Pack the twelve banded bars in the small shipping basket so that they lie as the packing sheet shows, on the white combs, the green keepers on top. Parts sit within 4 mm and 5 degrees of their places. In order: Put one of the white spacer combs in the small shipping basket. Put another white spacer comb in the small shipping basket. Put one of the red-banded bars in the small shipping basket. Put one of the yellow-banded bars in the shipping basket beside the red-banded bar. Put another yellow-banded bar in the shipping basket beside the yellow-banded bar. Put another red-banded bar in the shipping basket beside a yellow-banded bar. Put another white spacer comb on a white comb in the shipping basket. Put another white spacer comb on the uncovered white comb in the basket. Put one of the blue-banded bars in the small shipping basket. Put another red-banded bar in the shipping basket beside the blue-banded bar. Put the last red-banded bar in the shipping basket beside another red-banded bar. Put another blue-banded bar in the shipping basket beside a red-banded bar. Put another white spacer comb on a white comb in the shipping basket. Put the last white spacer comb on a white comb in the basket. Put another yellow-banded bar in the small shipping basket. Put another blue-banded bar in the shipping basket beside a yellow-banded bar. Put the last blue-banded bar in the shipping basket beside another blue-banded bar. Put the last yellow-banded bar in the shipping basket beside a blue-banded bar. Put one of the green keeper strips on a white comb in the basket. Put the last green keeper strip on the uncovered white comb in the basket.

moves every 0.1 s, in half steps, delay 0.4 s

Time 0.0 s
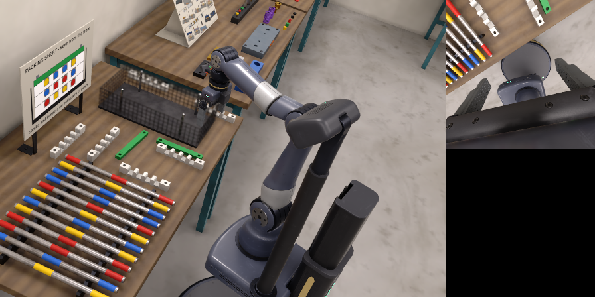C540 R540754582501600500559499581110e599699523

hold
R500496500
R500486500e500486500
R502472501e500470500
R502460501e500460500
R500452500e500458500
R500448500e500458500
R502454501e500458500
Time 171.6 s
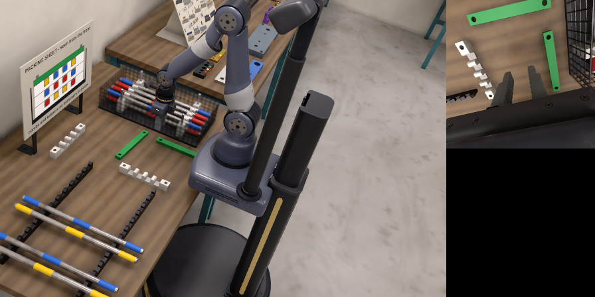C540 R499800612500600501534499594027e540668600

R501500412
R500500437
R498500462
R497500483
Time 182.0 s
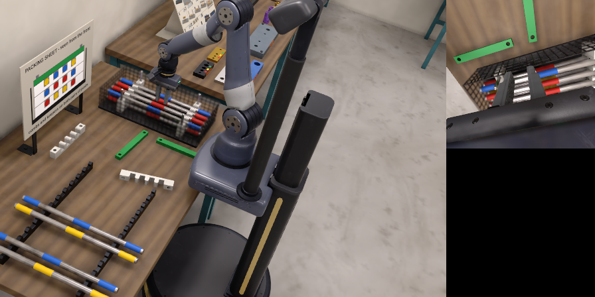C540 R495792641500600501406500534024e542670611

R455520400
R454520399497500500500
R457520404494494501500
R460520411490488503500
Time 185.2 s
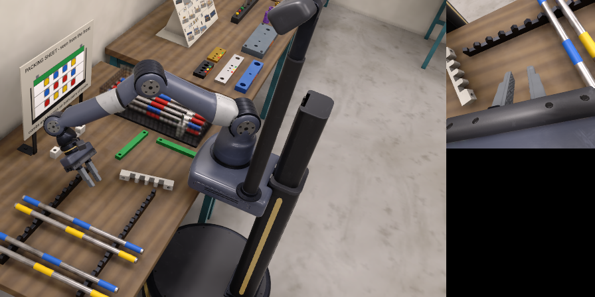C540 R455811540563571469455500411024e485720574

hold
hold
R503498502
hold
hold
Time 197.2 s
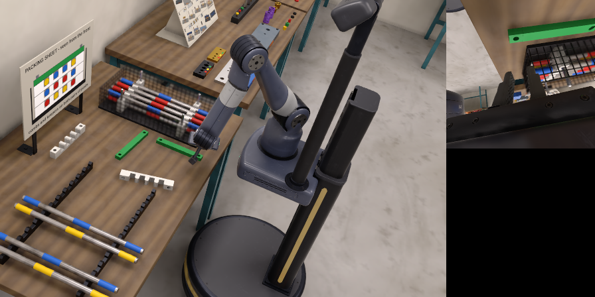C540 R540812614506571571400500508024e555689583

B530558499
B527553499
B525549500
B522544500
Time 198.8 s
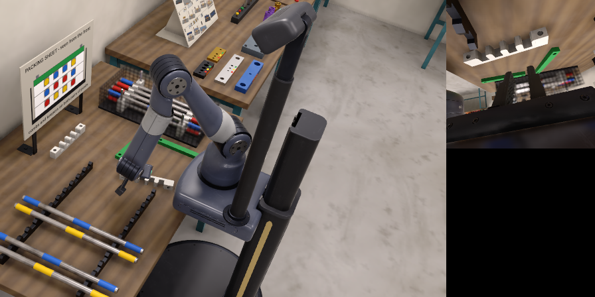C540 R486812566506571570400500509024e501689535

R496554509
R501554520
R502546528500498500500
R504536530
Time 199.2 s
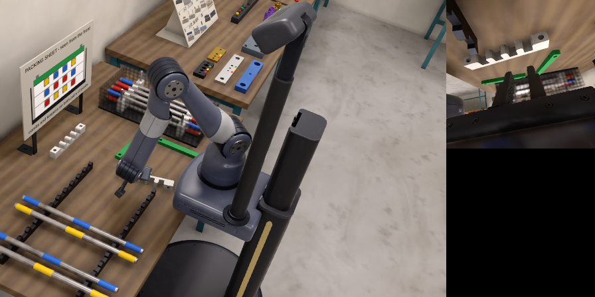C540 R486815566506571571400500509024e499692533

R503528527
R504524525
R503520524
R503518520
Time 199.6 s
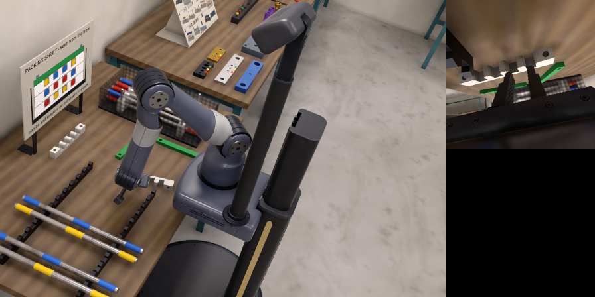C540 R485826569506570571400500509024e490702532

R503514517
R502508511
R502502504
hold
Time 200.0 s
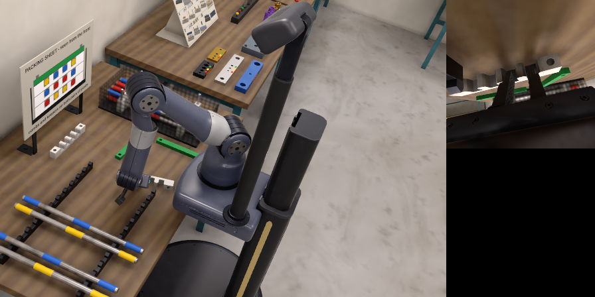C540 R486832575506570571400500508024e485707535

hold
R502498501500500500476
hold
hold
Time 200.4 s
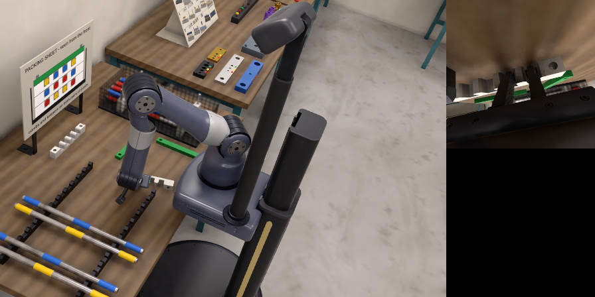C540 R486834577506570571400500508024e483709536

hold
hold
hold
R502496501
R502482501
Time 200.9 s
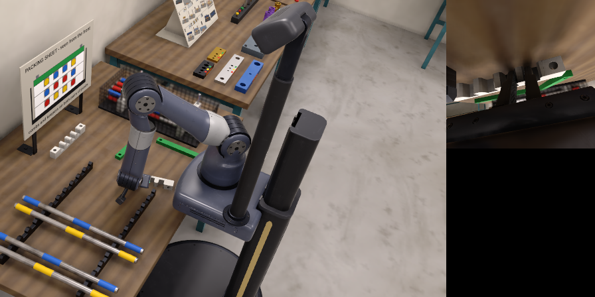C540 R486834577506570571400500508015e483709536

R502462501
R502438501
R502424501
R502434501
R502458501500500500500
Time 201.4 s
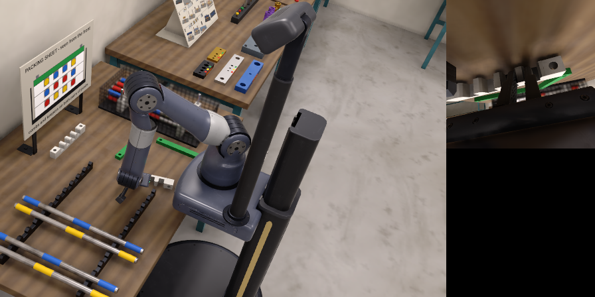C540 R486832577506571571400500508015e484707536

R500482503
R500494503
hold
hold
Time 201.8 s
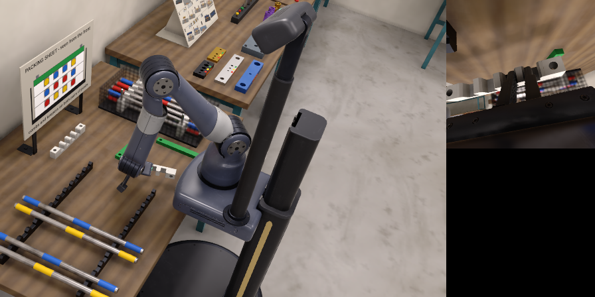C540 R486818577506571570400500508015e493694540

R494488508
R485478514497502500500
R475482522487508501500
R469492527476512503500
R470496525469514505500
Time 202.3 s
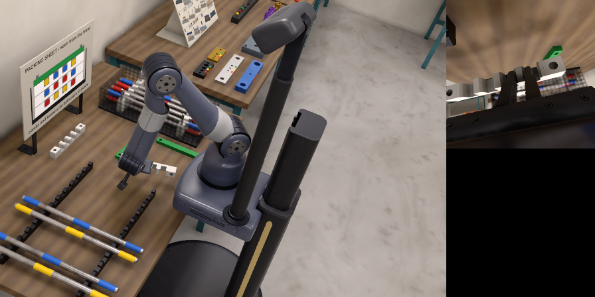C540 R486817577506571571400500508015e495692540

R477498518467514506500
R480500515465516507500
R478500514467516509500
R478500514469516510500
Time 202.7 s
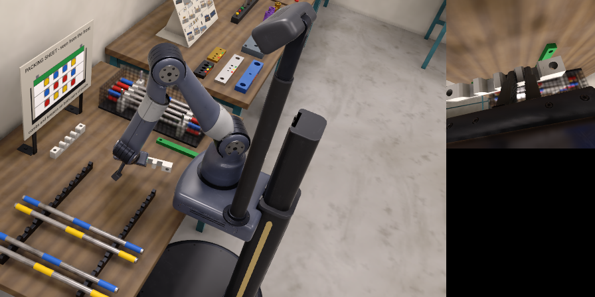C540 R481814581509577563401500513015e497687549

R478500514468516511500
R476500513468516511500
R476500513468516511500
R475500514469516513500
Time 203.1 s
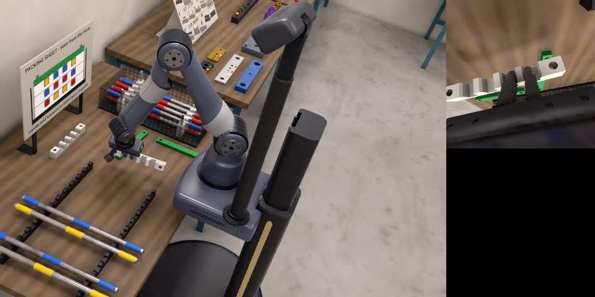C540 R476814584511591541403500525015e501683561

R475498514468516514500
R476498513468516514500
R475498514470516515500
R475498514471516516500
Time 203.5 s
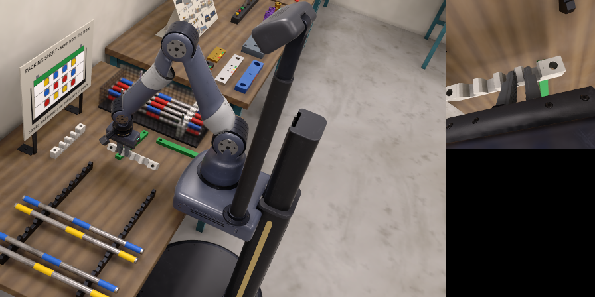C540 R471814587506598516407500537015e504681572

R475498514470516518500
R472496515472516519500
R472496515472516519500
R474496516471516521500
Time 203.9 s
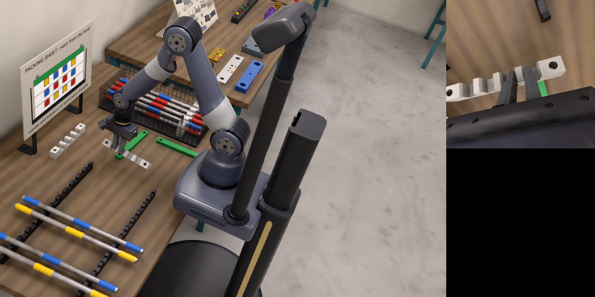C540 R465814590496600493412500548015e505682581

R474496516472516522500
R474494516474516523500
R473494518474516523500
R469492520476516524500
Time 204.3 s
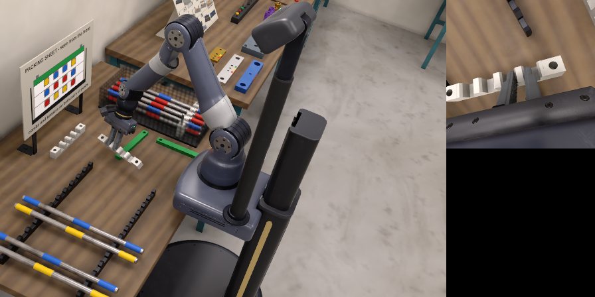C540 R459814593481594473419500558015e506685590

R468492521477514523500
R472496522484510516500
R476498520491506509500
R488498511497504505500
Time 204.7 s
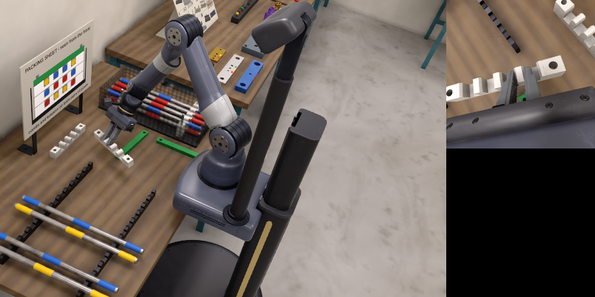C540 R453813596462583458426500568015e505689600

R498498503
hold
hold
hold
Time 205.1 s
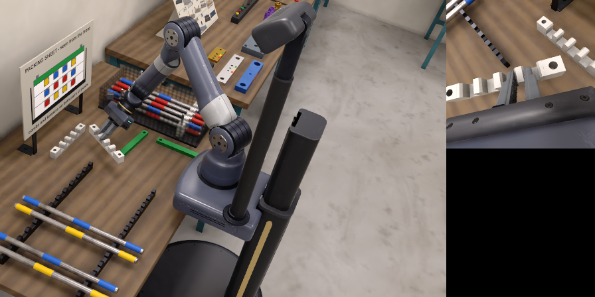C540 R446813601449572452432500573015e504695606

hold
R502498497
hold
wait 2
R501514498
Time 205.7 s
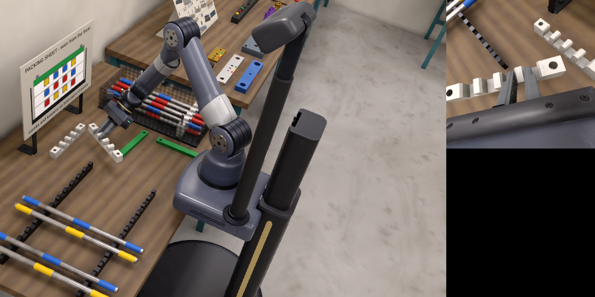C540 R445812601448571453433500574015e504695607

R501532498
R503554500
R502566501
R502560501
R503546500
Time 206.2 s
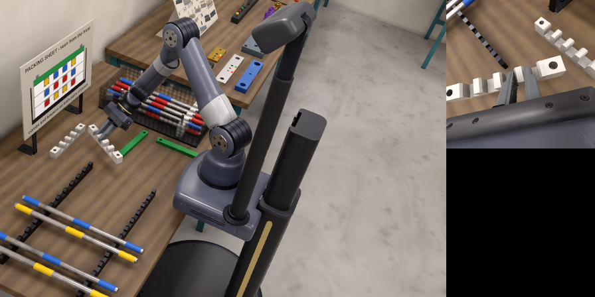C540 R445815601448571452432500574015e503696607

R503532500
R503524500
R503512500
hold
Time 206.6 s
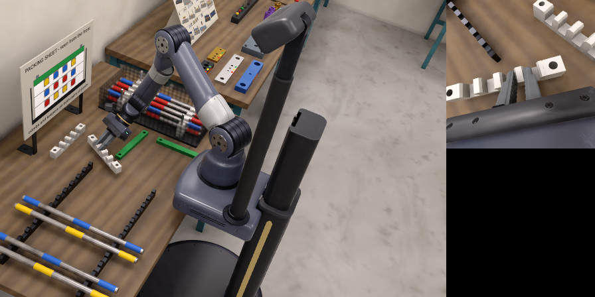C540 R445827601448571452432500574015e498705612

R502498501500500500500
hold
R501498498
R501498498500500500515
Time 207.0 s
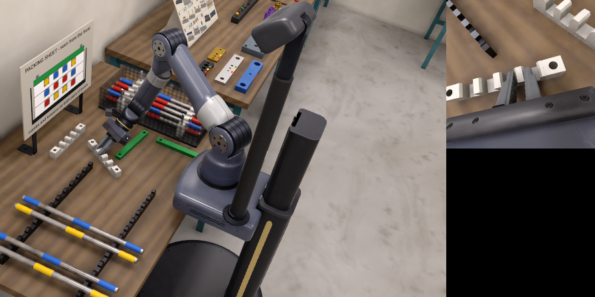C540 R445832601448571452433500574015e496710613

R501498498500500500508
hold
hold
R503500500
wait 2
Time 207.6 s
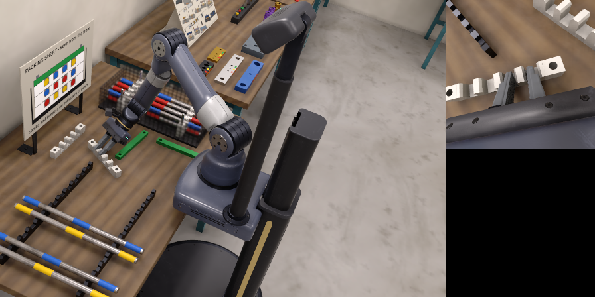C540 R445832601448571452433500574024e496710613

hold
R500480500
R500460500
R502440501501504498500
R502434501502510497500
R502446501506518492500
R500462503508528489500
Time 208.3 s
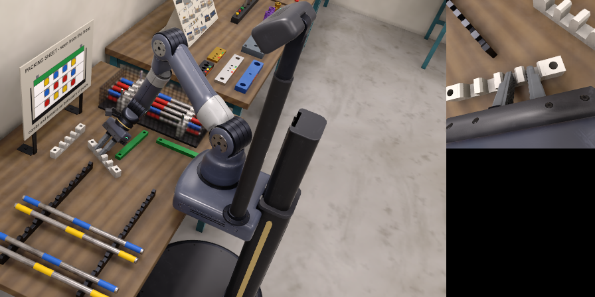C540 R445831601448571452433500574023e496709613

R500474503508532489500
R502478504509532487500
R502478504508532486500
R503478502506532485500
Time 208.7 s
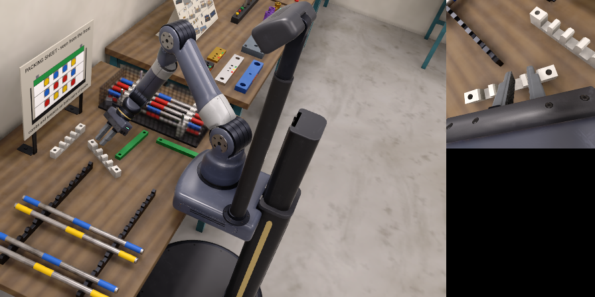C540 R446818601447574458438501579023e502697607

R506480502504532483500
R506480502504534483500
R504478501504534483500
R506478499504532483500
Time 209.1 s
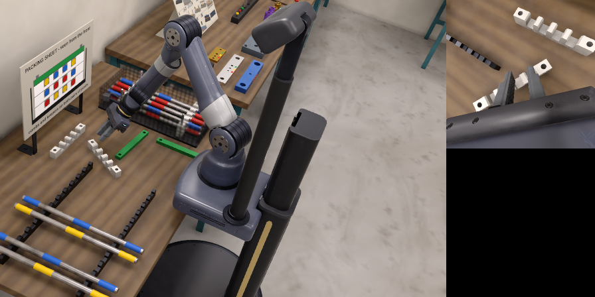C540 R445813602447581476459500591023e505689598

R507478497502532484500
R505480496499532484500
R506480495499534484500
R509480494499534484500
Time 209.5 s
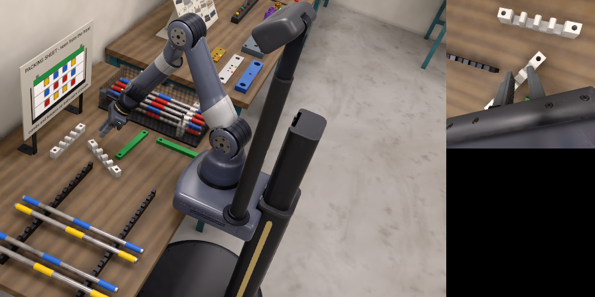C540 R446809603453588492483500599023e508683590

R510480492497534483500
R510482492495534482500
R511484488494534484500
R513486485496534485500
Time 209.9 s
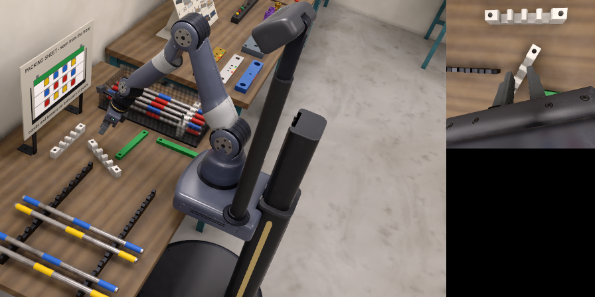C540 R447805602463593502507501600023e511679583

R514490480494534484500
R512496479492532484500
R513500478490532486500
R513500478490534486500
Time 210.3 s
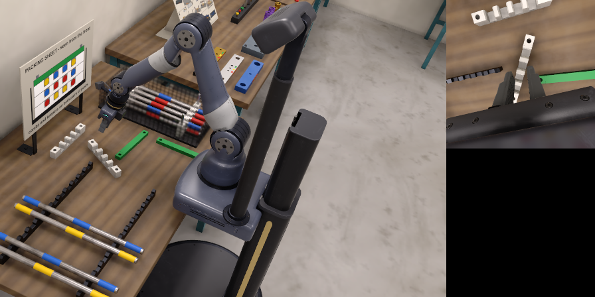C540 R449801600476597507532501595023e512677579

R514500473489534488500
R512500472491530489500
R512498472491524491500
R511498474495516494500
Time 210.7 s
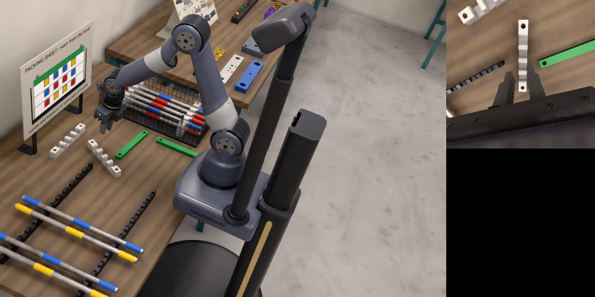C540 R452800595489599507554500584023e511678577

R509498484497508498500
R505500493
hold
hold
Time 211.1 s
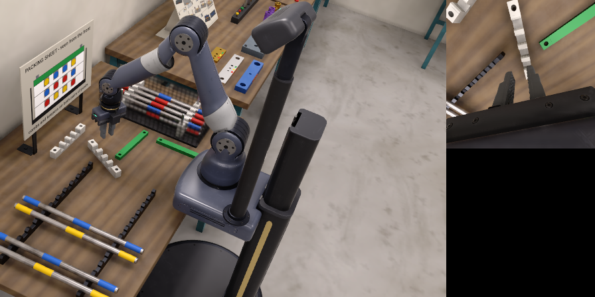C540 R454800590499600501572500570023e509678575

hold
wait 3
R502498501
hold
hold
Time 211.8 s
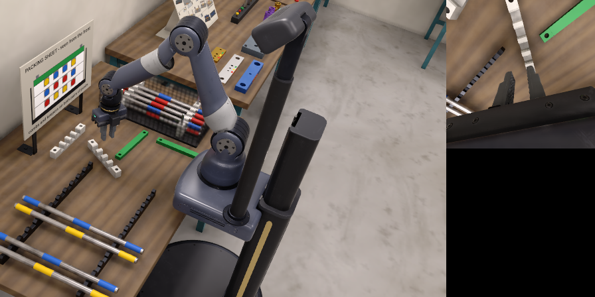C540 R455800587500600500574500567023e509678575

R499508512500500500517
R494522523
R491546530
R490568532
R493582527
R497586515
R500580507
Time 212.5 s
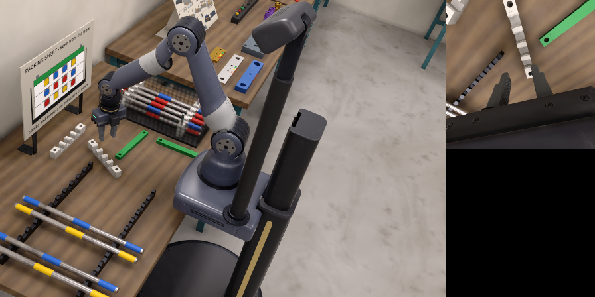C540 R454803590500600500574500567040e508680576

R500568503
R502556501
R503544500
R503534500
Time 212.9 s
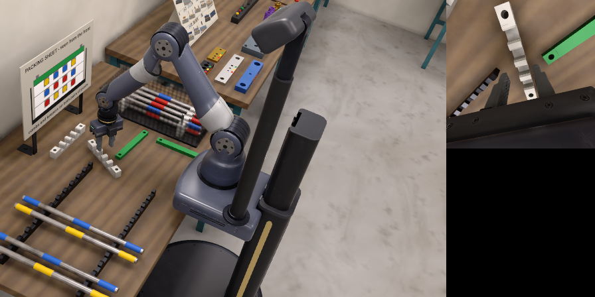C540 R452821595500600500574500567040e496690582

R502524501
R502512501
hold
hold
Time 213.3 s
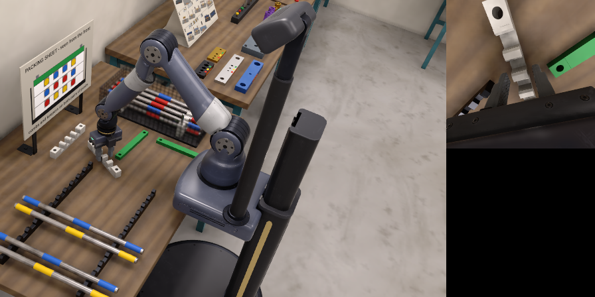C540 R452833595500600500574500567040e489698584

R503498500500500500460
hold
hold
hold
hold
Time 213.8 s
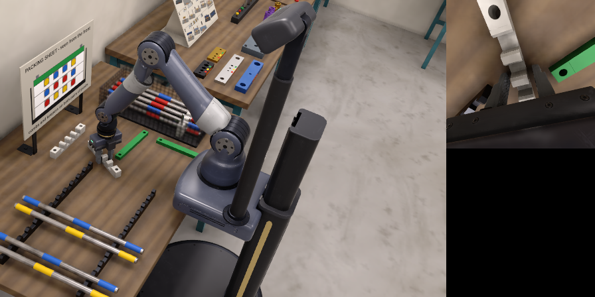C540 R452835595500600500574500567040e487701585

hold
R502496501
R502480501
R500460500
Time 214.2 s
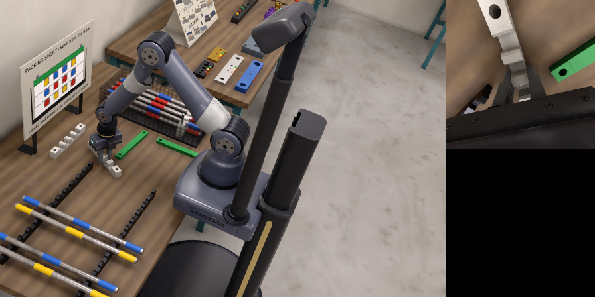C540 R452835595500600500574500567024e487701585

R500436500
R503424500
R503434500
R503458500
R502482501
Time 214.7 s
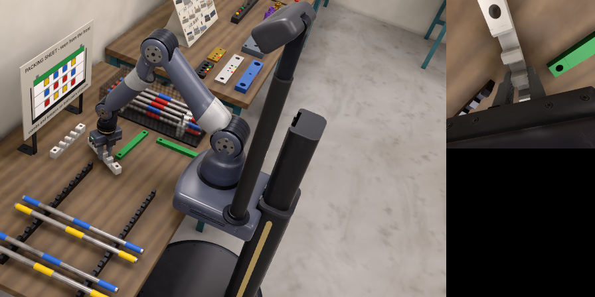C540 R452830595500600500574500567024e489698584

R502494501
hold
hold
R502480501
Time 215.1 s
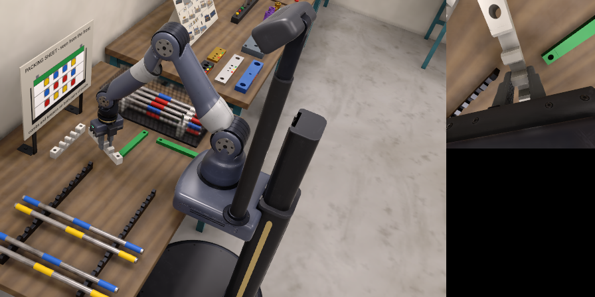C540 R452818595500600500574500567024e497689582

R503458502500502500500
R513428506500506500500
R522408513500510500500
R539404525500520500500
R555414536498528499500
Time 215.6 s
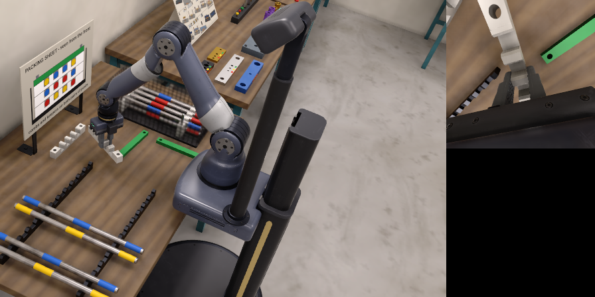C540 R452815596500600500574500567024e498688582

R568428546500532500500
R576444551500532500500
R583458556500532500500
R587468561501532498500
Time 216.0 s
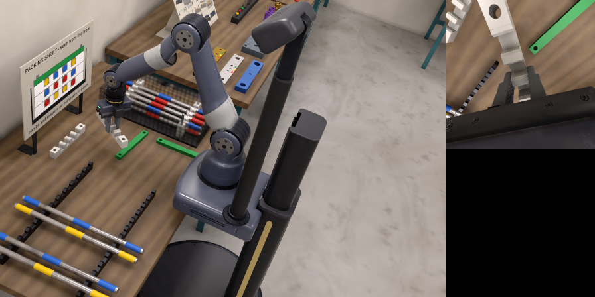C540 R459797599500600500582500558024e511678580

R590476563501534498500
R591484562501534498500
R593492563501532498500
R593498563501532498500
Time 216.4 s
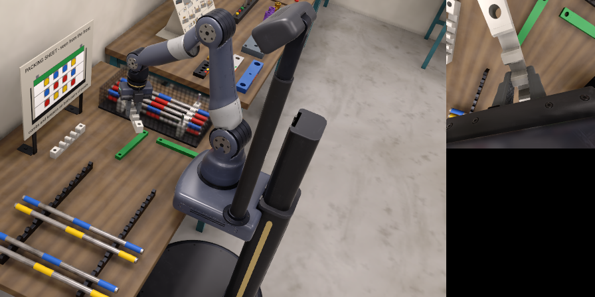C540 R475785611499600500593501537024e527670580

R592498564500534500500
R592500564500534500500
R590500563501532498500
R592500564501532498500
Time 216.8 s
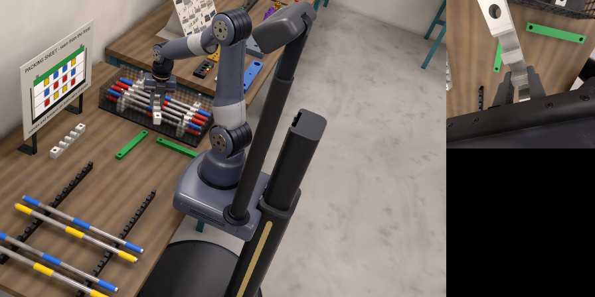C540 R495782624499600500599501513024e539667580

R592500564501532498500
R592500564501530498500
R586502558501522498500
R578502552501516498500
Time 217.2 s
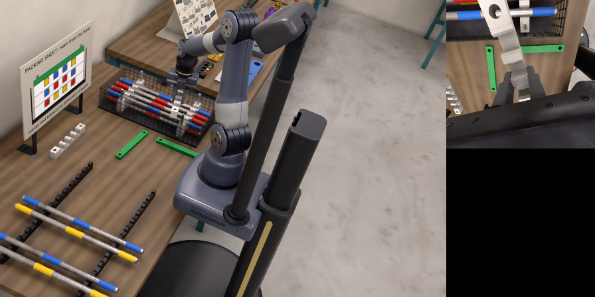C540 R514782637499600500599501487024e545667583

R556500539
R533500526
R515500510501500498500
R505500503
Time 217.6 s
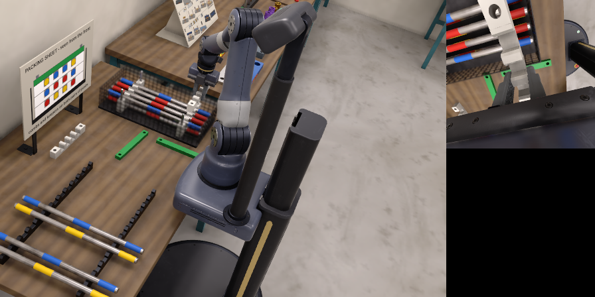C540 R533782650499600500595501468024e550668589

hold
hold
hold
hold
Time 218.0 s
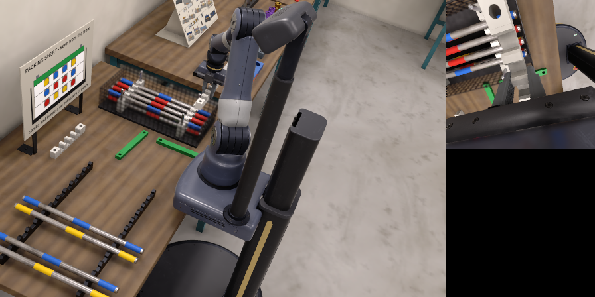C540 R540782655500600500594500466023e552669592

R498500499
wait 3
R489502512
R477508526
R462522544
R453534557
R455552554
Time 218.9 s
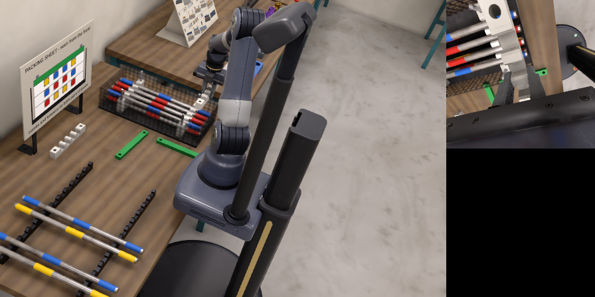C540 R539783655500600500594500466023e552669592

R466564542
R481562521
R494554505
R500540500
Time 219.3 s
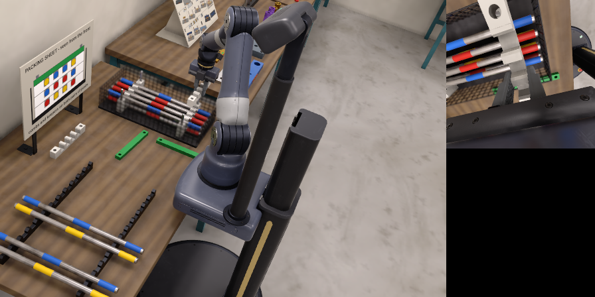C540 R531789665500600500594500466023e547673602

R501532498500500500500
R501534498
R501538498
R501546498
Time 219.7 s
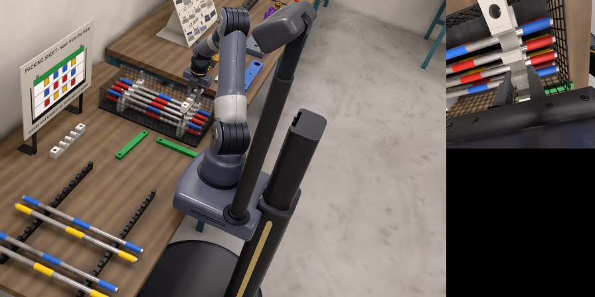C540 R527801669500600500594500466024e543680614

R501548498
R501538498
R501526498
R501512498
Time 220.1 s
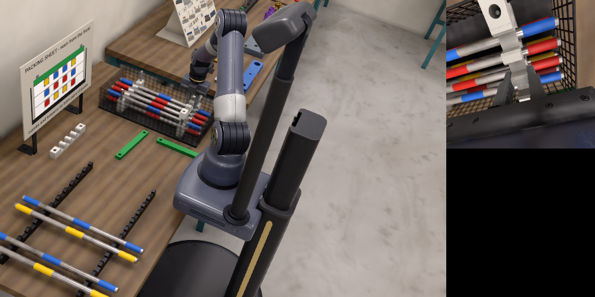C540 R527810669500600500594500466024e542684619

hold
hold
R500500500500500500515
R500500500500500500507
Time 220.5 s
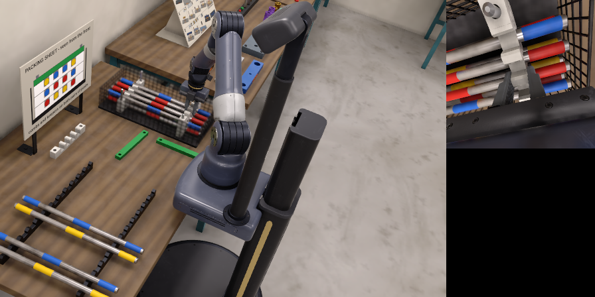C540 R527817669500600500594500466024e540689624

hold
hold
hold
hold
